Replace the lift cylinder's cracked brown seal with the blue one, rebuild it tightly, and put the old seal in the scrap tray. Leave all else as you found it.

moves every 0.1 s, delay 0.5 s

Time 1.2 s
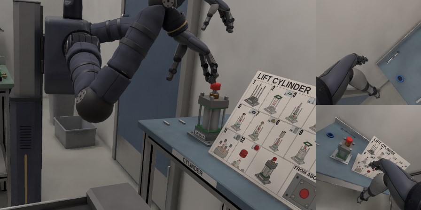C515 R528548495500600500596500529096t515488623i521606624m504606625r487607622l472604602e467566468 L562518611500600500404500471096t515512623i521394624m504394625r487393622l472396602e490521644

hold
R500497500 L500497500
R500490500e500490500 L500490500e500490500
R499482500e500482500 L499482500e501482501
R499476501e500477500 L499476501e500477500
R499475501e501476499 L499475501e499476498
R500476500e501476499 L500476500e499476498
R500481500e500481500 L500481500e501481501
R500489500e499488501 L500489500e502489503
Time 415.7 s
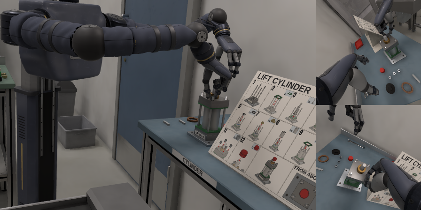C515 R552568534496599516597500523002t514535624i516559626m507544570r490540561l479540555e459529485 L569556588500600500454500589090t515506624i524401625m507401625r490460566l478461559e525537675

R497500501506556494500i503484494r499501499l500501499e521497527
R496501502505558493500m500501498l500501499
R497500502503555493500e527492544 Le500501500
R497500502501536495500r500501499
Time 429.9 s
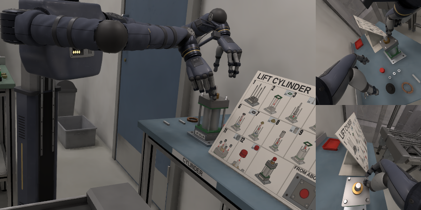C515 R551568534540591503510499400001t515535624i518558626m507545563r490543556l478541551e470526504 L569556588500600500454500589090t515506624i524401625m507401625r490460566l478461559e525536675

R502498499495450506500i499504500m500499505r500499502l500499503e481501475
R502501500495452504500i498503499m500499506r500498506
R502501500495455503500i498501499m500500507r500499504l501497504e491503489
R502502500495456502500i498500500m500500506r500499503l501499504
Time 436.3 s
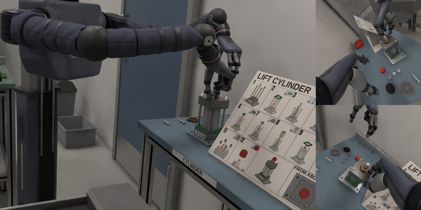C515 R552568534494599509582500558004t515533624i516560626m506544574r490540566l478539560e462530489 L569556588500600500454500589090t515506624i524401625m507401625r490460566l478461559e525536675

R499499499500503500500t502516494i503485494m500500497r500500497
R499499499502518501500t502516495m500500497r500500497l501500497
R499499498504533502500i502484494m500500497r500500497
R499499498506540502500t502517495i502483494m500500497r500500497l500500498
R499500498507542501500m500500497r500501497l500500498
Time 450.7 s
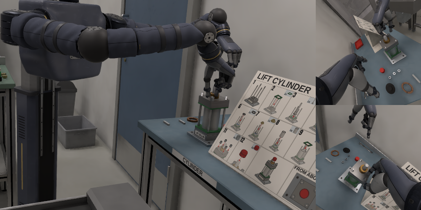C515 R552566534494599509582500557011t515528624i515565625m506543574r490540566l479539559e462531489 L569556588500600500454500589071t515512623i516396624m506455581r490460566l478461559e525536675

Le498482506
Le498485505
Re501499500 Le498486504
L500500500500501500500e497487503
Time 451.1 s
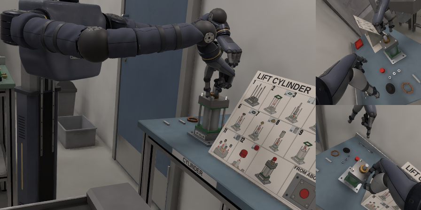C515 R552566534494599509582500557011t515528624i515565625m506543574r490540566l479539559e462531489 L569556588500600500454500589070t515512623i516397624m506457575r490460566l478461559e525536675

L500500500e497487503
Le497486503
Le497487503
Le497488503
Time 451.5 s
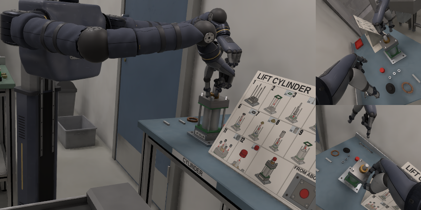C515 R552566534494599509582500557011t515528624i515565625m506543574r490540566l479539559e462530489 L569556588500600500454500589070t515512623i515397624m506457575r490460566l478461559e524528678

Le497485502
Le497486502
Le497488502
Le497487501
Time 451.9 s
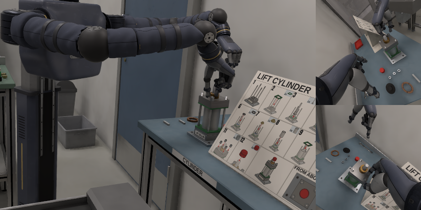C515 R552566534494599509582500557011t515528624i515565625m506543574r490540566l479539559e462531489 L569556588500600500455500589070t515512623i515397624m506457575r490460566l478461559e523523678

hold
hold
hold
hold
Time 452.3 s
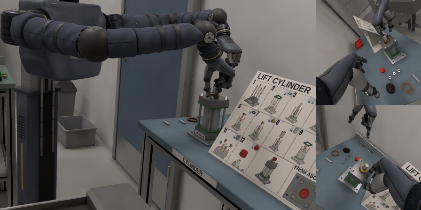C515 R552566534494599509582500557011t515528624i515565625m506543574r490540566l479539559e462531489 L569556588500600500455500589070t515512623i515397624m506457575r490460566l478461559e522517679

R500488500 Lt500493501i499508501
R497477499501502500500e497486496 Lt500489501i499512501e500500500
R484479492506512499500 Lt500487501i500511500
R469489485513523499500 L499502500500499500500t500488500
R461497480517529498500 L495511496499495501500t500488500i500507499
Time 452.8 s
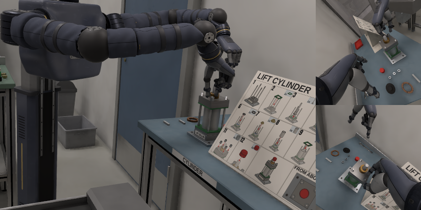C515 R552566534494599509582500557011t515528624i515565625m506543574r490540566l479539559e462531489 L569556588500600500455500589070t515512623i515397624m506457575r490460566l478461559e521514679

R459500480517530498500 L492523493498491502500t500488500i500511500
R460501483517530499500 L491536493497488504500t500488500i500512500
R461501485518529499500e446505472 L491544494496485505500t500489500i500512500e501507500
R461502485518529499500e447507477 L489547493495484505500t500491500i500512500e502505498
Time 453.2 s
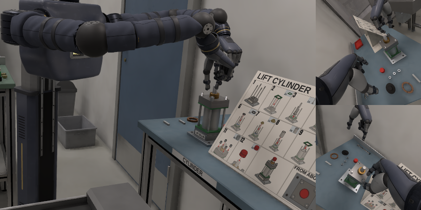C515 R549559533495599513586498551011t515528624i515565625m506543574r490540566l479539559e459527485 L570556588500600500455500589053t515501624i515409626m506457575r490460566l478461559e521514679

R460502484517530499500 L488547490495483505500t500492500i500511500e505508494
R459501483517530499500 L487547490496483505500t500492500i500505500e507512492
R461501484517529499500 L488546491496484505500t501497500i500504500e508513490
R467502488515525499500 L491539493496487504500t501496500e507511491
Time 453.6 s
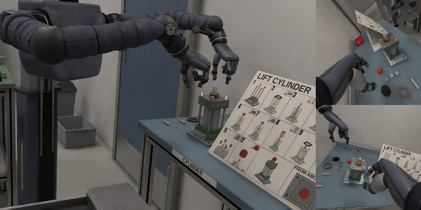C515 R531558524511592539599488501011t515528624i515565625m506543574r490540566l479539559e430532462 L566568585495600496442501581031t515485624i515422625m506457575r490460566l478461559e522517680

R475501491511520499500 L494531495497490503500t501493498i501509498m500500499r500500499e506508492
R484501494507513500500 L496520497498494501500t500498500i500501500m500499500r500501500
R492501496504507501500 L499510499r500500501
L501504500r500500501
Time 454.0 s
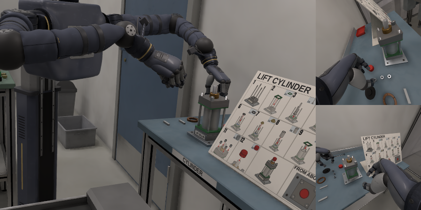C515 R517558517531581550591490460011t515528624i515565625m506543574r490540566l479539559e414535457 L562586581491599489425500567017t515476625i515432626m506457574r490460566l478461559e523520678

R499500500501500500500
L500500501
hold
R500500500
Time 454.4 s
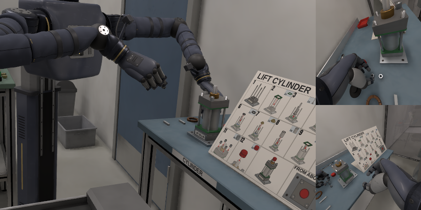C515 R506558513547571551575498434011t515528624i515565625m506543574r490540566l479539559e402538455 L558600578488598483416500555008t516470624i516438625m506457574r490460566l478461559e526524674

hold
hold
L500507500500498500500
L499513501500496500500
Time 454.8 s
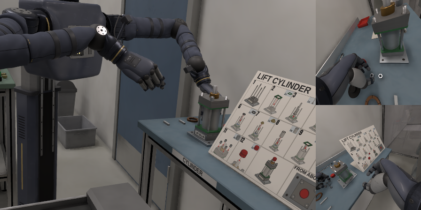C515 R505559512548571552573500432011t515528624i515565625m506543574r490540566l479539559e401539455 L559601578489598482416500554012t515472625i516434626m506456574r490460567l478461559e526525674

L499512501500496500500
L500507500
L500503500
hold
hold
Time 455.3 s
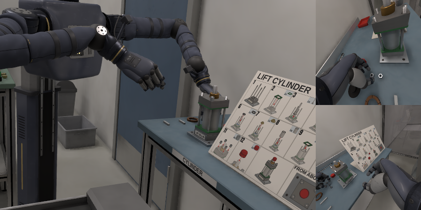C515 R505559512548571552573500432011t515528624i515565625m506543574r490540566l479539559e401539455 L559603578489598482415500553012t515472625i516434626m506456574r490460567l478461559e527526673

Lt500494500i500506500
hold
Lt499494500i500506500
Lt500495500i501506500
